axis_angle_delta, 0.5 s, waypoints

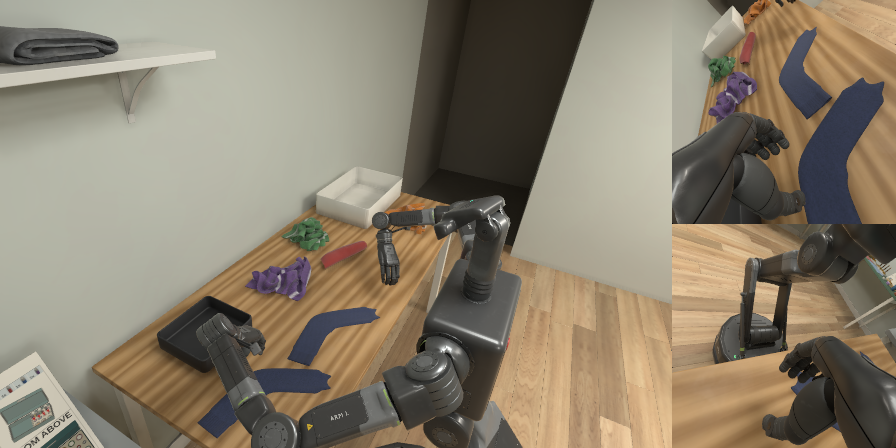R 347 -412 103, 0 0 -100, -70 72 0, 56, tips 15 12 124, 21 82 125, 4 83 125, -12 83 122, -28 85 109. L 521 208 133, 0 0 -100, -8 100 0, 54, tips 15 -12 124, 21 -81 125, 4 -82 125, -13 -82 122, -28 -84 110. Base. Camera -41 791 1052, 41 -76 -50, -87 -49 5

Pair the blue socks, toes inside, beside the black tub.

right position: 0.0 0.0 0.0; rotation: 1.00 0.00 0.00 0.1; gripper: 5.6; index: 0.0 0.0 0.0; middle: 0.0 0.0 -0.1; ring: 0.0 0.0 0.0; little: 0.0 0.0 0.0
left position: 0.0 0.0 0.0; rotation: 0.90 0.44 -0.02 0.1; gripper: 5.5; thumb: 0.0 0.0 0.0; index: 0.0 0.0 0.0; middle: 0.0 0.0 0.0; ring: 0.0 0.0 0.0; little: 0.0 0.1 0.0
base: 1.0 10.4 -0.2
